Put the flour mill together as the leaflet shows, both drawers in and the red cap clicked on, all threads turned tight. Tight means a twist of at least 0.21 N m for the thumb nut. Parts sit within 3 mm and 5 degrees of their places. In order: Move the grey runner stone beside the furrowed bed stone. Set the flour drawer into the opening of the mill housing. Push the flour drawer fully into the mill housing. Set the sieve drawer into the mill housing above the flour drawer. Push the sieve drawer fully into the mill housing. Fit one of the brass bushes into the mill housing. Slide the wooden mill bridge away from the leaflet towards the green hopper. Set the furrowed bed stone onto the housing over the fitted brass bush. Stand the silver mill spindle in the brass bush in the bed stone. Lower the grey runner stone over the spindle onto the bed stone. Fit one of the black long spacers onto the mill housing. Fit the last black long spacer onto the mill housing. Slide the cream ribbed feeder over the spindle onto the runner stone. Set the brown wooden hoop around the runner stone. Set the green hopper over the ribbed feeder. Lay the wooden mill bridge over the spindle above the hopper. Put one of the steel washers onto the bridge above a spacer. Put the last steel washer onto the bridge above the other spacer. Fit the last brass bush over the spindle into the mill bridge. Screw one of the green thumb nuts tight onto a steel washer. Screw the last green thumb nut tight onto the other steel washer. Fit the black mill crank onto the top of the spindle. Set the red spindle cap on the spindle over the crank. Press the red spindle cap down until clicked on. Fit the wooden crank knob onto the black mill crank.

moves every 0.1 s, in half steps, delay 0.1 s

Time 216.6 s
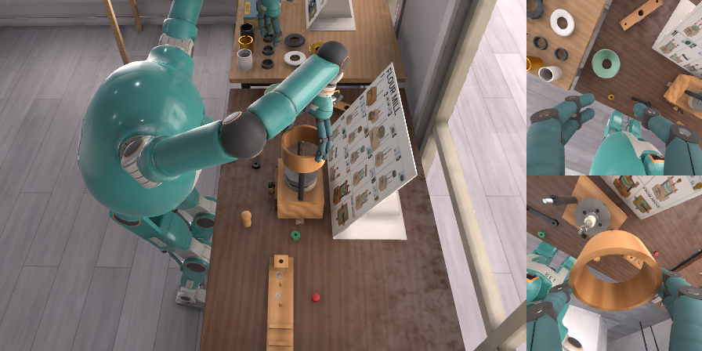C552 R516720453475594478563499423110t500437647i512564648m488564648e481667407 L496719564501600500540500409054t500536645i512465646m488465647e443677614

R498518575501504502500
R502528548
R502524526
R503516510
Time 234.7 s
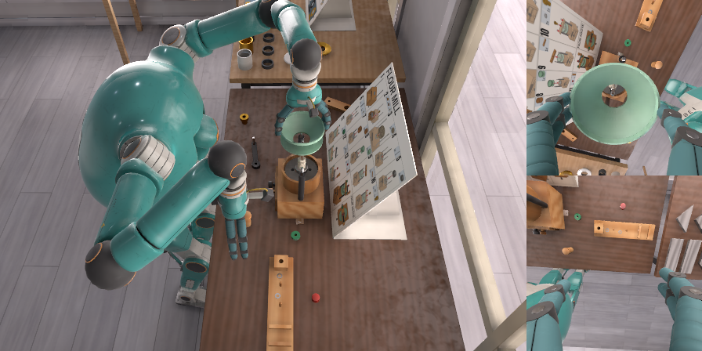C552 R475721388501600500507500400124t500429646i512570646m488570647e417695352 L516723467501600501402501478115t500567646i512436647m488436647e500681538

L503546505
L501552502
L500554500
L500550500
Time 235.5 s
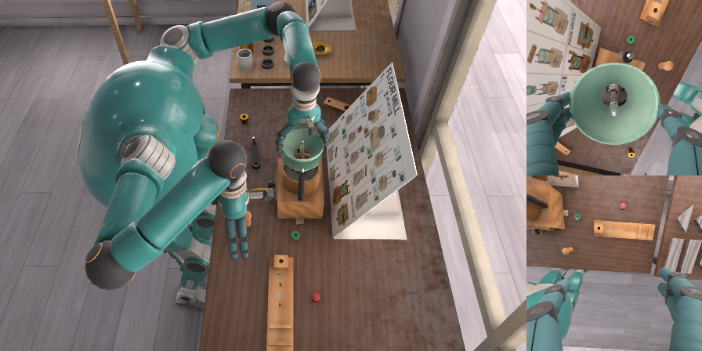C552 R475721388501600500507500400124t500429646i512570646m488570647e417695352 L517741468501600500402501478115t500567646i512436647m488436647e504690542

L500540500
L500546500
L501536502
L500524500
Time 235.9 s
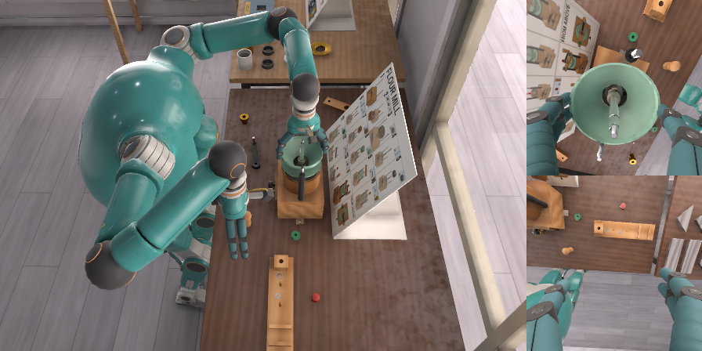C552 R475721388500600500507500400124t500429646i512570646m488570647e417695352 L517750468501600500402501478115t500567646i512436647m488436647e505695543

L500516500
L500514500
L500512500
L500512500e500500500
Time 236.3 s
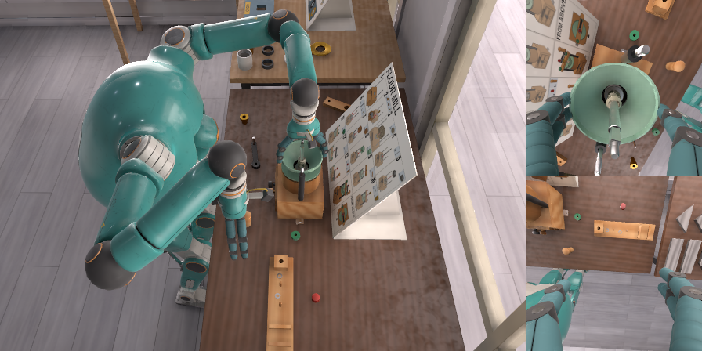C552 R475721388500600500507500400124t500429646i512570646m488570647e417695352 L517754468501600500402501478115t500567646i512436647m488436647e506697543

L500508500
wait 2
L500500500
Lt500488503i500508502m500509502
Lt500496501i500503501m500503501
Lt500501500i500499500m500499500
Lt500502500i500498500m500498500
Lt500503500i500497500m500497500
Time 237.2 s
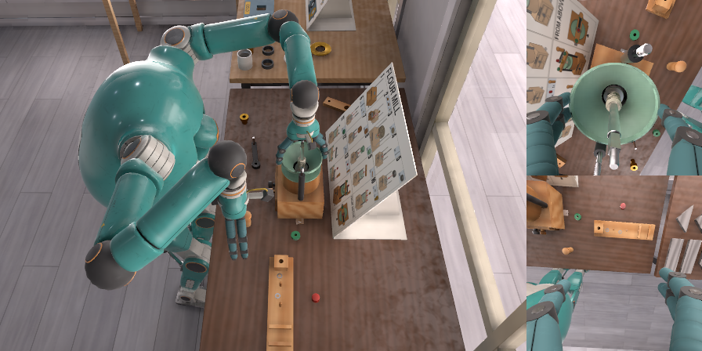C552 R475721388500600500507500400124t500429646i512570646m488570647e417695352 L517755468501600500402501478119t500569646i512434647m488434647e505697543

Lt500504500i500496500m500496500
Lt500506500i500494500m500494500
Lt500504500i500495500m500495500
hold
Li500499500
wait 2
L500478500
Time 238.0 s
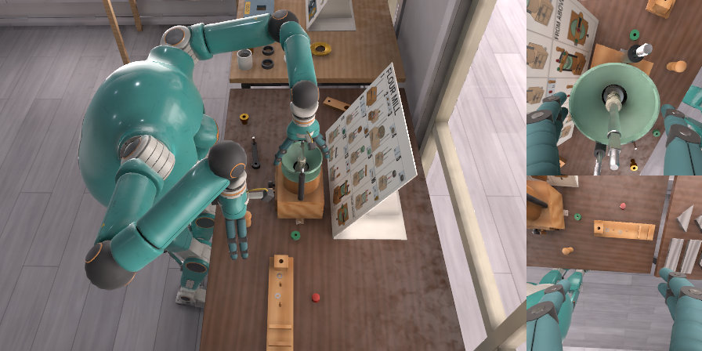C552 R475721388500600500507500400124t500429646i512570646m488570647e417695352 L517755468501600500402501478126t500575646i512426647m488426647e506697543

L499456503t500495500i500504500m500504500
L499446516t500488500i500512500m500512500
L498448532500498500500m500512500
L501464551500494500500t500491499i500510499m500511499
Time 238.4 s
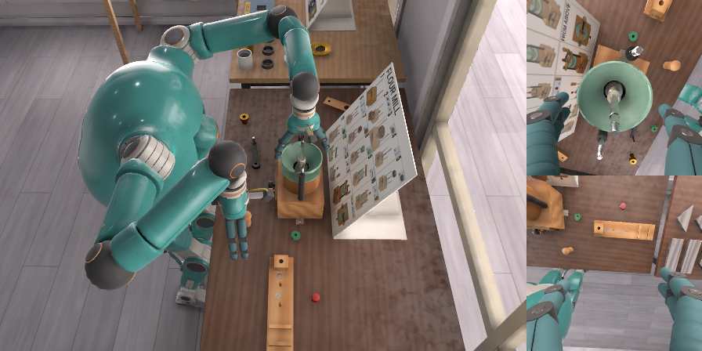C552 R475721388501600500507500400124t500429646i512570646m488570647e417695352 L517747470501600500402501478121t500570646i512432647m488432647e505693544

L505486563500492500500t500493499i500510499m500511499
L510504569500490500500t500494500i500511500m500511500
L512512568501488502500t500494500i500512500m500512500
L514518567501486502500t500493500i500512500m500513500e491504558
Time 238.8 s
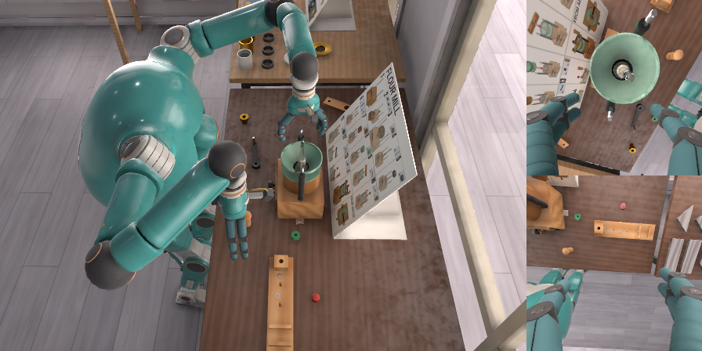C552 R475721388500600500507500400124t500429646i512570646m488570647e417695352 L518743482501600499404501472096t500559646i512446647m488446646e504691557

L517520565500486500500t500492500i500512500m500512500
L519524564500484500500t500492500i500511500m500510500
L519526564500484500500t500491500i500505500m500505500
L520528562502486499500t500491500i500504500m500504500
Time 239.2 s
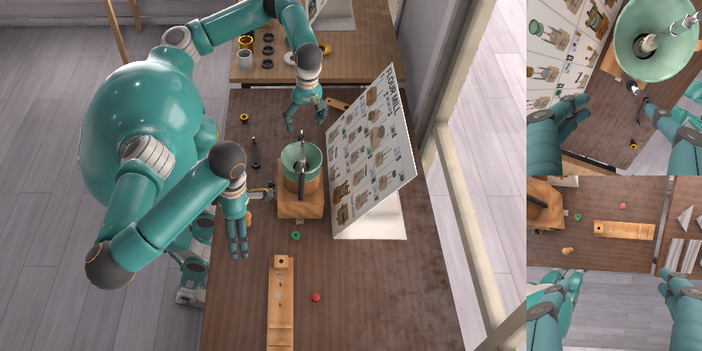C552 R475721388501600500507500400124t500429646i512570646m488570647e417695352 L521747497501600499408501462074t500550646i512460647m488460646e501693570

L524528560502486499500t500491500
L525530559501484502500t500502500i500501500m500501500
L525530559500484500500t500495499i500507499m500506499
L527530558500484500500t500497500i500501500m500501500
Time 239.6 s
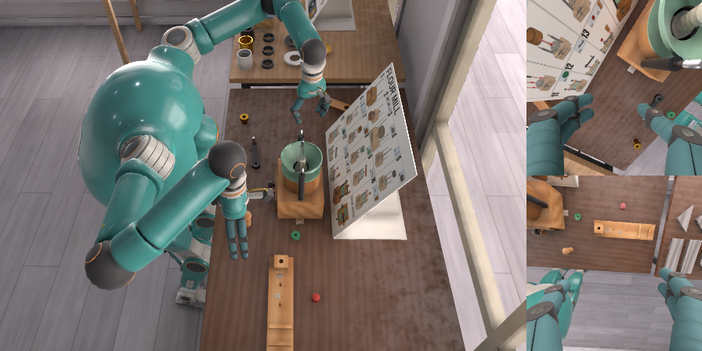C552 R475721388501600500507500400124t500429646i512570646m488570647e417695352 L526754510501600500413501452062t500542646i512463647m488464647e498697580

L527530558500484500500t500495500e482508536
L529532557500484500500t500496500i500501500m500501500
L529532557500484500500t500498500i500499500m500498500
L530534554500486500500
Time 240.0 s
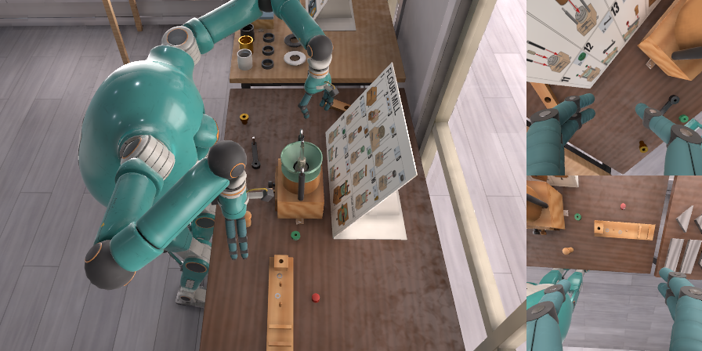C552 R475721388501600500507500400124t500429646i512570646m488570647e417695352 L532760523501600500419501441056t500538646i512465647m488465646e495700589

L532532553501486497500
L532532553502484499500
L533532553500484500500
L536534553500484500500
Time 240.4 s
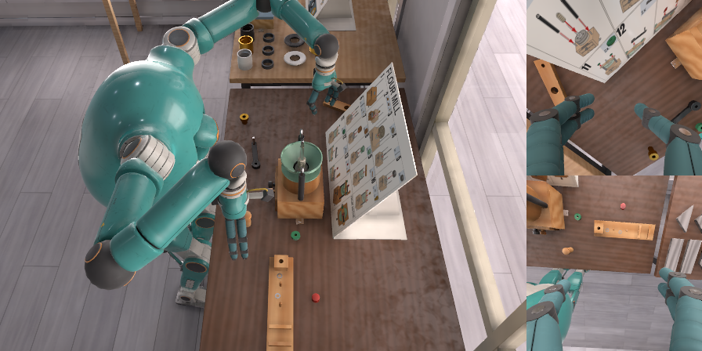C552 R475721388500600500507500400124t500429646i512570646m488570647e417695352 L539768535501600500426501432056t500537645i512464646m488464646e492703594

L535532552499486498500
L537534551499486498500
L539532550502484499500
L541532549502486499500
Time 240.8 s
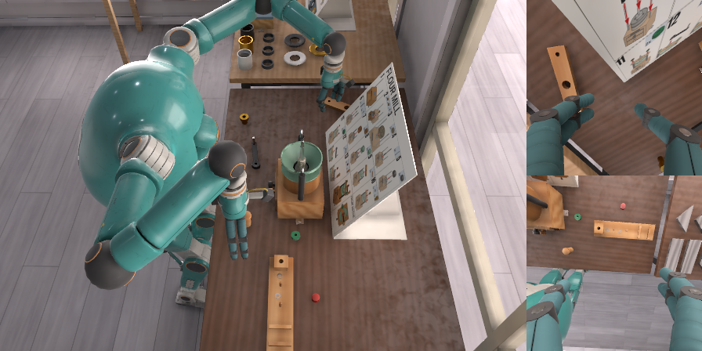C552 R475721388501600500507500400124t500429646i512570646m488570647e417695352 L547775546501600499434500425056t500537645i512464646m488464646e491707597

L541532546500488500500
L542532548500488500500
L544532547501490497500
L546532542501492497500
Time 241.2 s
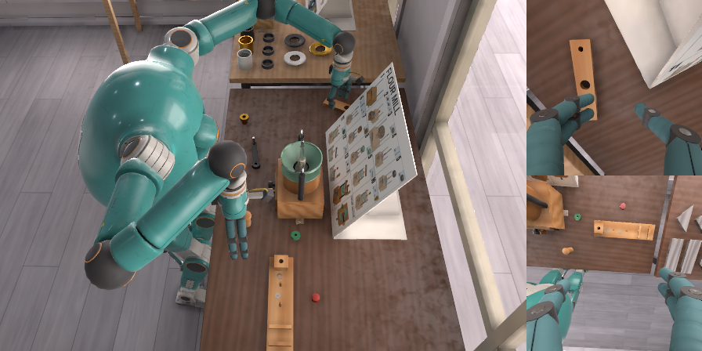C552 R475721388501600500507500400124t500429646i512570646m488570647e417695352 L556782557501600500442500418056t500537645i512464646m488464646e492712596

L546532537500492500500
L536526527
L524520517501498497500
L513510509
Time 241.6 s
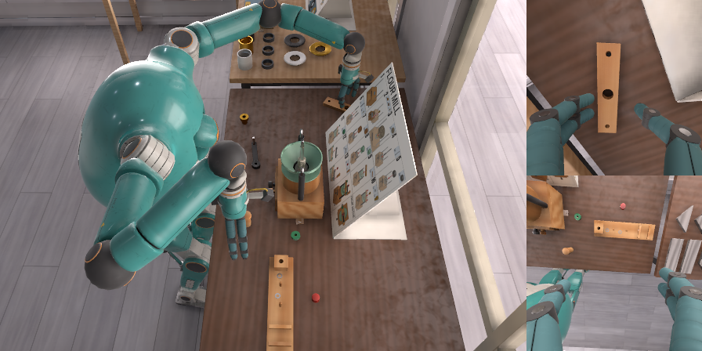C552 R475721388500600500507500400124t500429646i512570646m488570647e417695352 L565789565500600500447500415056t500537645i512464646m488464646e495717591

hold
hold
hold
L496518502501500502500
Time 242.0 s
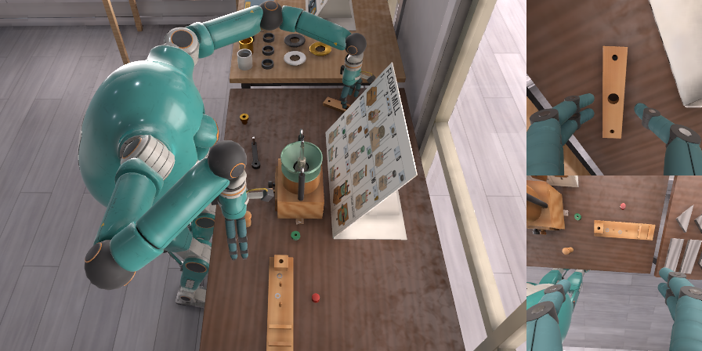C552 R475721388501600500507500400124t500429646i512570646m488570647e417695352 L566790566502600500447501415056t500537645i512464646m488464646e496718590

L496536504502498504500
L497544504e506516490
L501540502
L500532500
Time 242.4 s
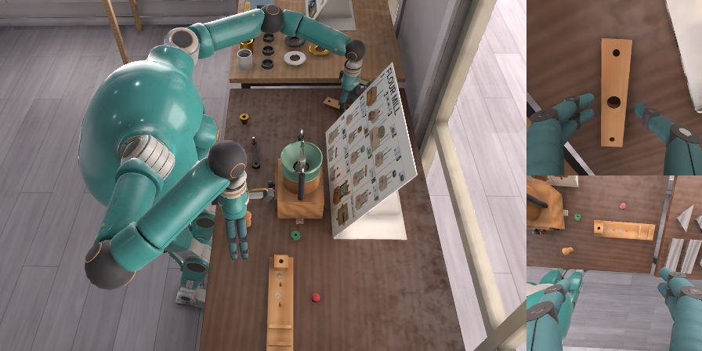C552 R475721388500600500507500400124t500429646i512570646m488570647e417695352 L566797567500600501448501415056t500537645i512464646m488464646e496720589

L500524500
L501512502
hold
hold
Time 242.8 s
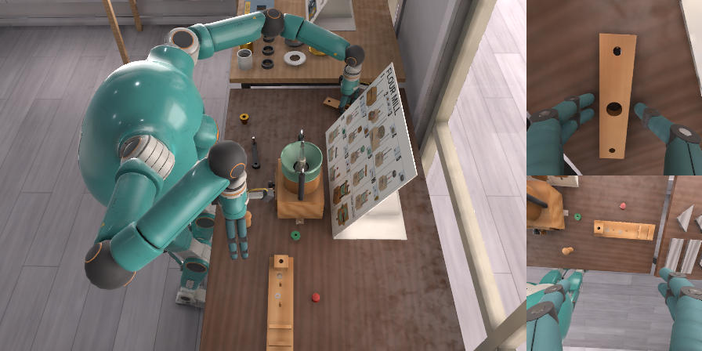C552 R475721388501600500507500400124t500429646i512570646m488570647e417695352 L566801567500600501448501415056t500537645i512465646m488464646e497723588

Lt500496500i500504500m500504500
Lt500488500i500512500m500512500
Lt500488500
Lt500499500i500501500m500501500
Lt500489497i500508498m500508498
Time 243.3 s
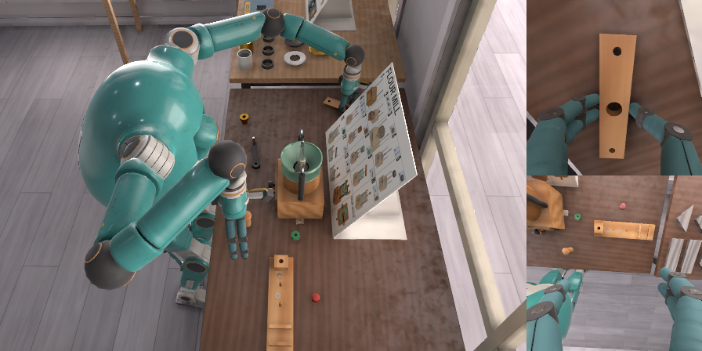C552 R475721388501600500507500400124t500429646i512570646m488570647e417695352 L566801567500600501448501415038t500528646i512473647m488473646e497723588

L500502500t500480493i500515496m500514496
Lt500473489i500521493m500521494
hold
Lt500476491i500521494
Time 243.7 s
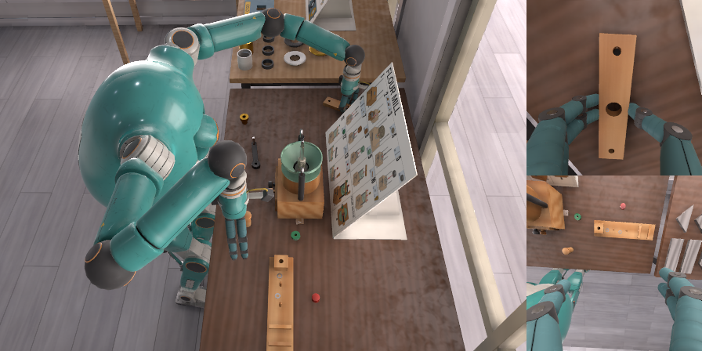C552 R475721388500600500507500400124t500429646i512570646m488570647e417695352 L566801567500600501448501415034t500525644i512474646m488474646e497723588

Li500520494
Lt500477491
L500496500t500478492i500519495m500518495
L497482499
L496460500500502500500
L482434500500504500500
L465416498498506501500
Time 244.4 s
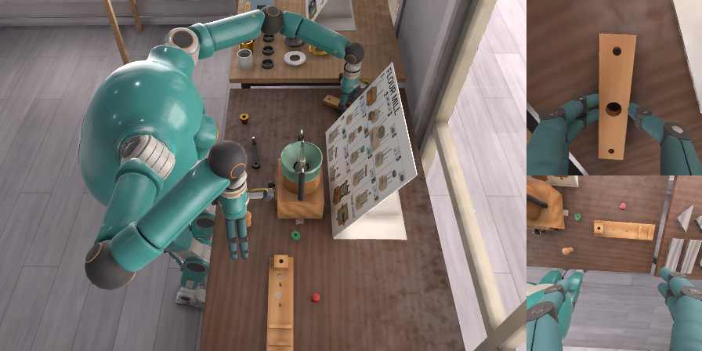C552 R476721388500600500507500400124t500429646i512570646m488570647e417695352 L565797567500600501447501415034t500525645i512474646m488474646e496721589

L445410494498510501500t500479493i500518494m500517495
L430418491501516502500
L423428485501520502500
L418430479499520503500t500480493i500517495
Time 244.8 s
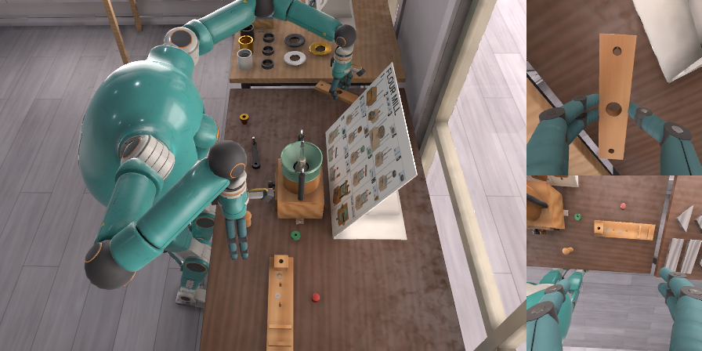C552 R475721388500600500507500400124t500429646i512570646m488570647e417695352 L555779566501600501441501419034t500525645i512474646m488474646e488710600

L415436474499522503500
L416436466499524503500m500516496e462458526
L417440459499524503500
L419440451499524503500
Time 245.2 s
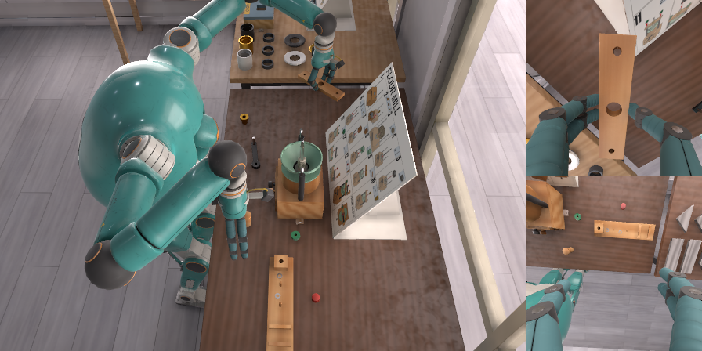C552 R475721388500600500507500400124t500429646i512570646m488570647e417695352 L537765560501600501428501430034t500526645i512474646m488474646e479701608

L425442446499524503500
L427444440499524503500
L434446432501524502500
L441446424501524502500
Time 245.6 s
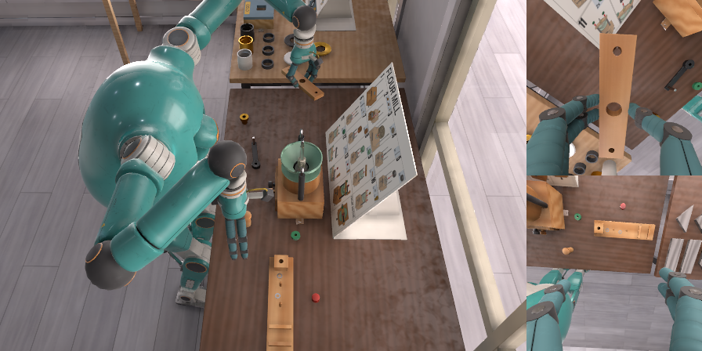C552 R475721388500600500507500400124t500429646i512570646m488570647e418695352 L520752549500600501417501444034t500526645i512474646m488474646e475695609

L449448418499524503500t500481493i500516495m500515495
L458448413498524501500e537468450
L469452408498524501500
L478454404499524503500
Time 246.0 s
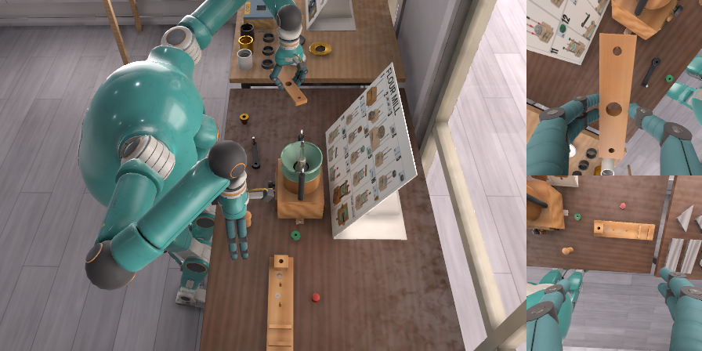C552 R475721388500600500507500400124t500429646i512570646m488570647e418695352 L509741531501600501408501460034t500526645i512474646m488474646e482690601

L490458400501524502500
L500462399500524500500
L510468396498524501500e542482405
L522472397498524501500e533480401
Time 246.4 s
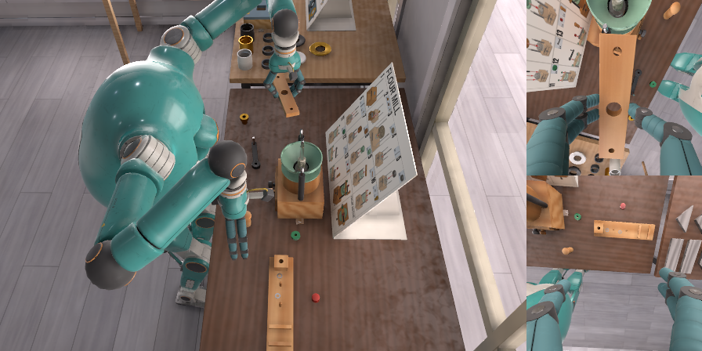C552 R475721388500600500507500400124t500429646i512570646m488570647e418695352 L506731510500600501403500478034t500526645i512474646m488474646e493685582

L534480400499522498500
L542488402499518498500
L550494405497518499500
L556504411499516498500
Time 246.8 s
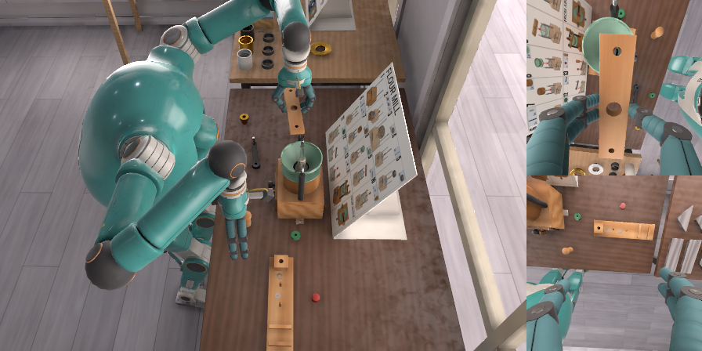C552 R475721388500600500507500400124t500429646i512570646m488570647e418695352 L511727490500600501400500492034t500526645i512474646m488474646e500682559

L555514423499512498500
L551524441499508498500
L539526462
L523522479
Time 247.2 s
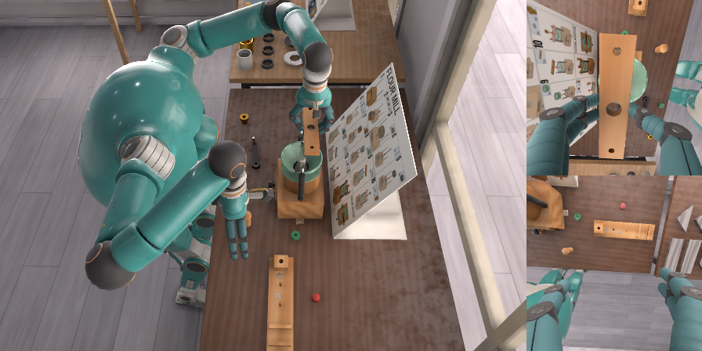C552 R475721388500600500507500400124t500429646i512570646m488570647e418695352 L524729471499600501400499503034t500526645i512474646m488474646e502686540

L512514492
hold
hold
hold
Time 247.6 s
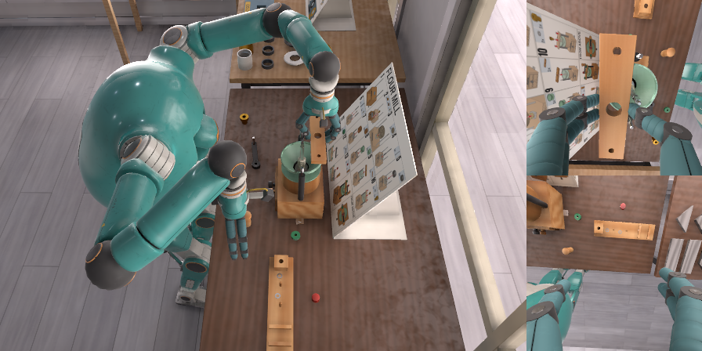C552 R475721388500600500507500400124t500429646i512570646m488570647e418695352 L527733468500600501400500504034t500526645i512474646m488474646e502688537

L476500501499500498500
L454504503
L450512503499500498500
L456522502e501500520
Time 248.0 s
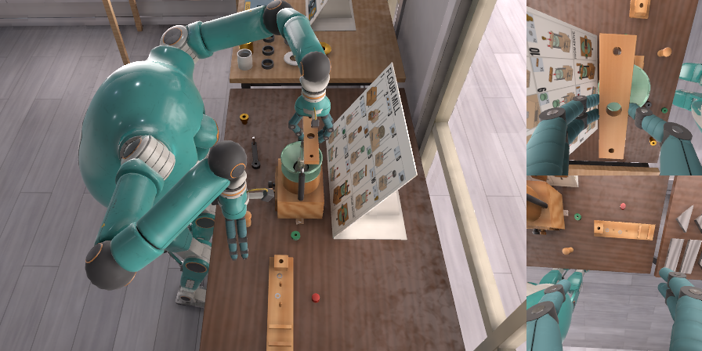C552 R475721388500600500507500400124t500429646i512570646m488570647e418695352 L522733468501600501400501504034t500526645i512474646m488474646e502687539

L473534500e502504513
L491538500500500500500e505514506
L500532500
L500520500
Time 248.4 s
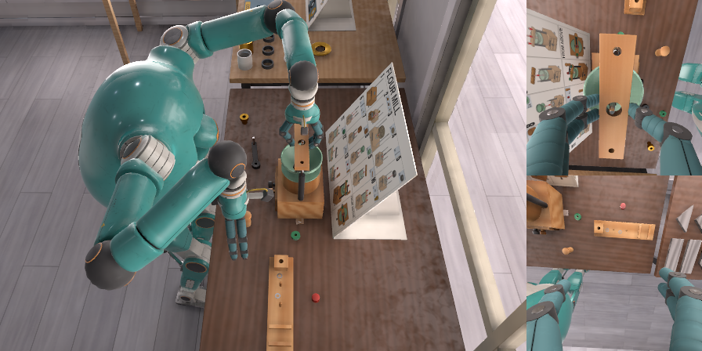C552 R475721388500600500507500400124t500429646i512570646m488570647e417695352 L516741468502600500400502504034t500526645i512474646m488474646e503689542

L500512500
L500514500
hold
hold
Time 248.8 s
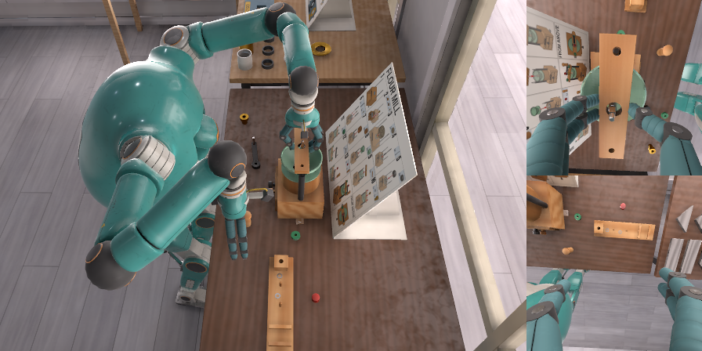C552 R475721388501600500507500400124t500429646i512570646m488570647e418695352 L516743468502600500400502504034t500526645i512474646m488474646e504691542

hold
L500510500
L500522500
L500526500
